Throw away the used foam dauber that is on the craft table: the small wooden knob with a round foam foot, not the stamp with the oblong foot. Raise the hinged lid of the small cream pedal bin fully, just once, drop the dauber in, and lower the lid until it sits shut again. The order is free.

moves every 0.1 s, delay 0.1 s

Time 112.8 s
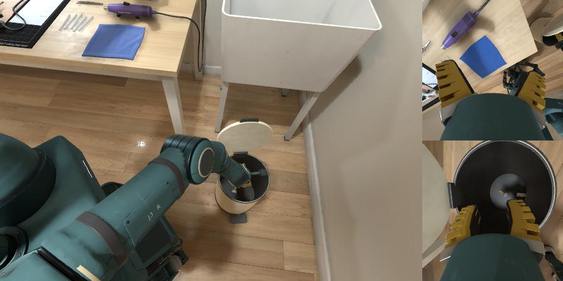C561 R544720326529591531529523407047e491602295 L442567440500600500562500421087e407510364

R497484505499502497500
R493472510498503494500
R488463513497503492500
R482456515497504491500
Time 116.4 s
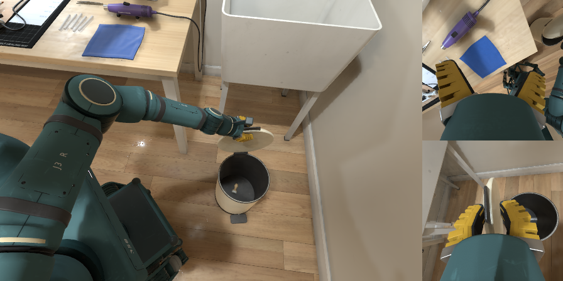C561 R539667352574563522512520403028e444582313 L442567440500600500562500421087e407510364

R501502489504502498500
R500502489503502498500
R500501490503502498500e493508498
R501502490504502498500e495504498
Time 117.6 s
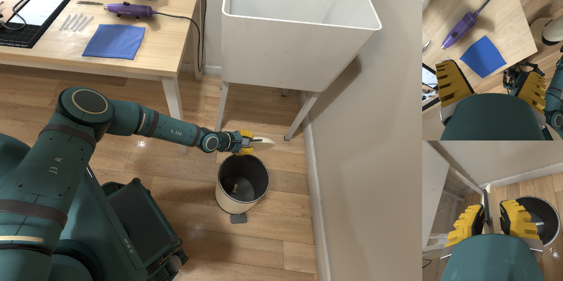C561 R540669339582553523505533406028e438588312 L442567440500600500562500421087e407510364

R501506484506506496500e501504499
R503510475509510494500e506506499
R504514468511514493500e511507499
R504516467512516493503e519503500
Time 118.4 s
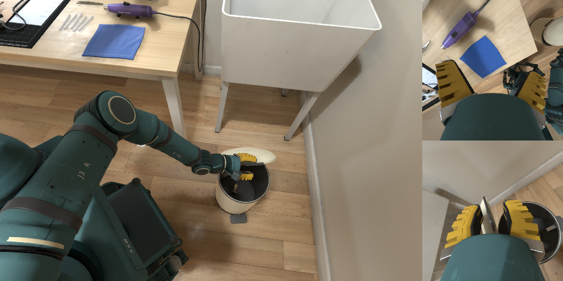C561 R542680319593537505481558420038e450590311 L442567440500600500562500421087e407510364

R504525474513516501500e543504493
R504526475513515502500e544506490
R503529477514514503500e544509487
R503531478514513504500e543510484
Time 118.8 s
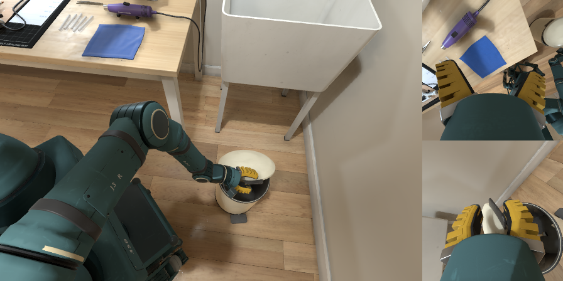C561 R543690308592538491465570438039e467592309 L442567440500600500562500421087e407510364

R503534479515512506500e539512482
R503536480516510508500e531515482
R503537482517507509500e528516481
R502539484517504510500e528518478
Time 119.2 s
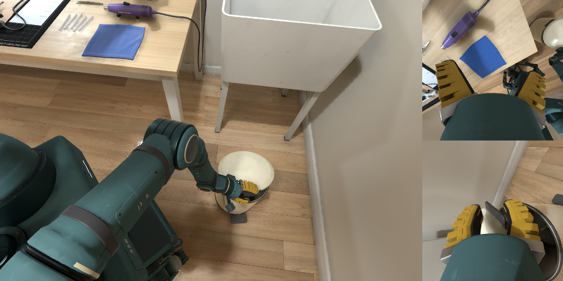C561 R545704300586549486450578462038e483597302 L442567440500600500562500421087e407510364

R502541486517503510500e528521474
R501542489517502510500e525524472
R501535493514501508500e517523476
R500528495511500506500e512519480
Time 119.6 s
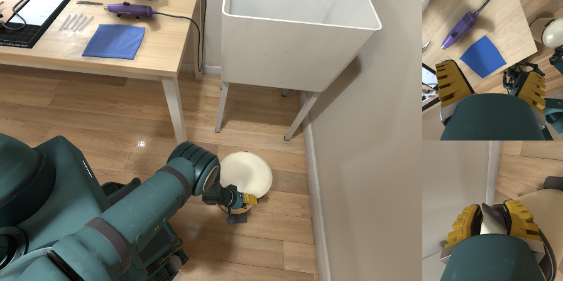C561 R545721294578562495438577483038e493606291 L442567440500600500562500421087e407510364

R500519497508499504500e509514484
R500513498506499502500e508509486
R500507500504500501500e506506491
R500505500502500501500
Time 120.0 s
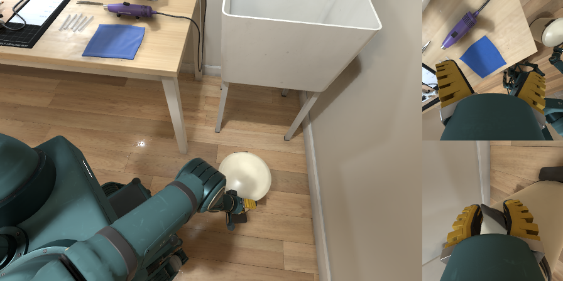C561 R545728293576565502435575491038e497613284 L442567440500600500562500421087e407510364

R501504500502500501500
R501503500
R501503500501500501500
R500503500501500501500
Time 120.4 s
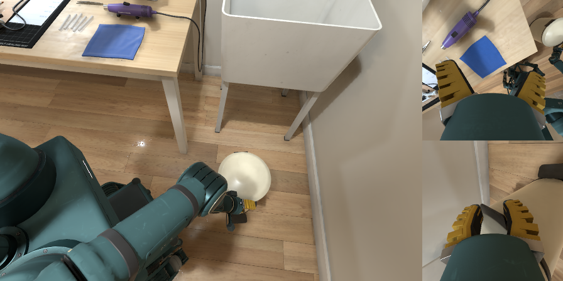C561 R545730293575566504434575493038e498614282 L442567440500600500562500421087e407511364

R500504500502500501500
R500504499
R500503499501500500500
R500503500501500500500e503502494
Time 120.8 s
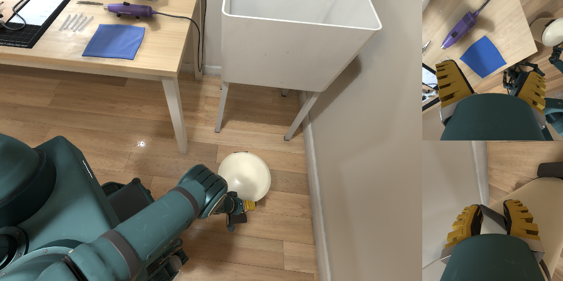C561 R545731293574567505433574494038e498615281 L442567440500600500562500421087e407511364

hold
R500501500
hold
hold
R494495499
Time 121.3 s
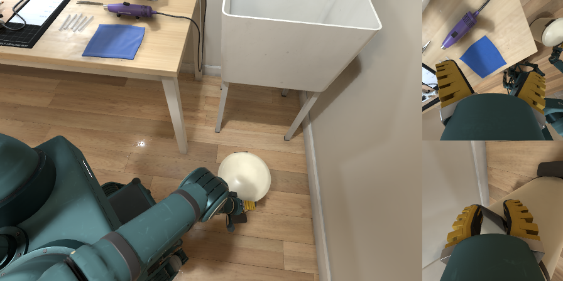C561 R545732293574567505434575495039e499616280 L442567440500600500562500421087e407510364

R486488499
R478477499
R474469498500500500540
R476459498500500500540
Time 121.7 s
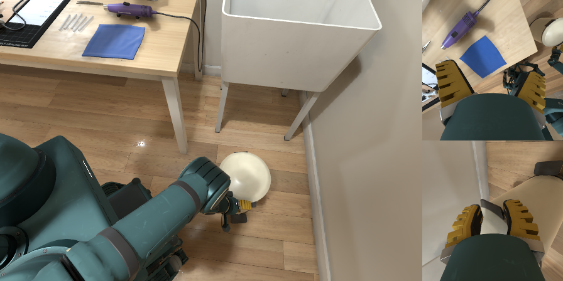C561 R539726293574567506433574495039e500610284 L442567440500600500562500421087e407510364

R482453498500500500540
R488451499500500500540
R492456500500500500540
R495466500500500500531e505467506
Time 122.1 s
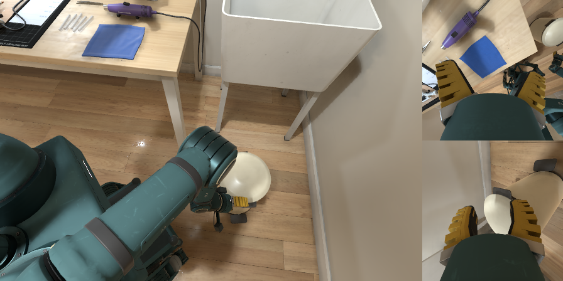C561 R532707292574567506433574495068e501592292 L442567440500600500562500421087e407510364

R498477500
R499488499
hold
hold
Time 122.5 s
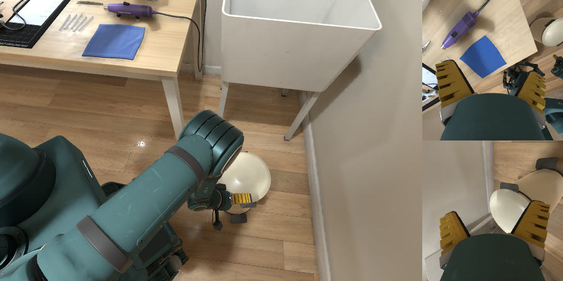C561 R530698292574567506433574495087e503582294 L442567440500600500562500421087e407510364

hold
hold
hold
hold
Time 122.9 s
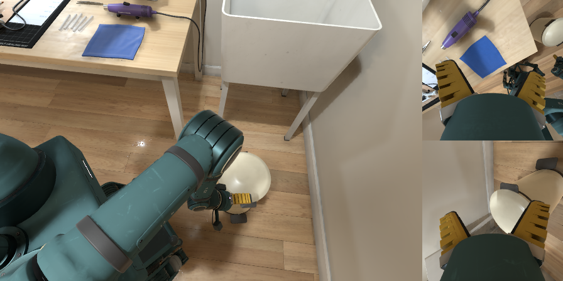C561 R531699292574567506433574495087e503582294 L442567440500600500562500421087e407510364

hold
hold
hold
hold
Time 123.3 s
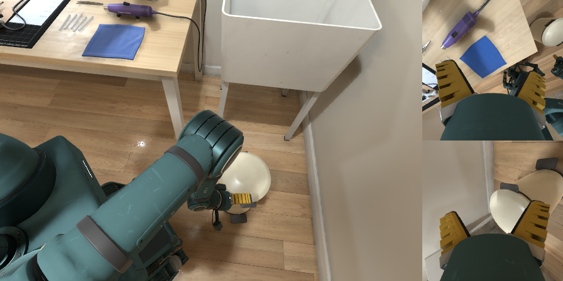C561 R531699292574567506433574495087e503582294 L442567440500600500562500421087e407510364

done
